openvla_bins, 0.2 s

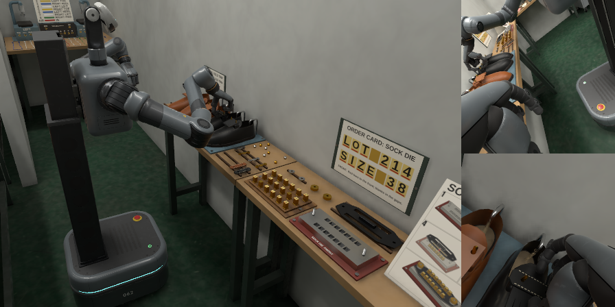R -38 -189 1652, -4 89 46, 91 -16 38, 19, tips 17 22 108, 26 71 109, 6 44 74, -13 41 66. L -547 -355 1892, -2 87 48, -64 -38 67, 45, tips 17 -4 124, 27 -88 125, 6 -44 75, -13 -40 66. Base. Camera 1485, 3 -88 -48

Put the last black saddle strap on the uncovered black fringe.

128 127 127 128 128 128 52 128 128 128 128 128 128 128 128 128 128 128 128 128 128 128 128 128 128 119 128 128 128 128 128 128 128 128 128 128 128 128 128 128 128
